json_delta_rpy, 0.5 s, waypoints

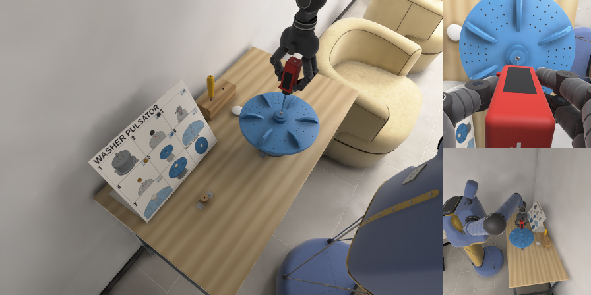R 574 -171 330, 0 1 -100, -100 -1 0, 35, tips 0 -29 176, 15 29 177, -15 29 178. Base. Camera 334 503 940, 34 -45 -82, -80 -60 0

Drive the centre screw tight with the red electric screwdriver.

{"arm": {"position": {"x": 0.5, "y": -0.1, "z": -5.7}, "rotation": {"roll": 0.0, "pitch": -0.1, "yaw": 0.0}, "grip": 0.14, "thumb": {"thumb_x": 0.0, "thumb_y": 28.4, "thumb_z": -11.7}, "index": {"index_x": 0.0, "index_y": -23.8, "index_z": -7.8}, "middle": {"middle_x": 0.0, "middle_y": -24.1, "middle_z": -7.9}}, "base": {"forward": 0.0, "left": 0.1, "turn_left": 0.0}}
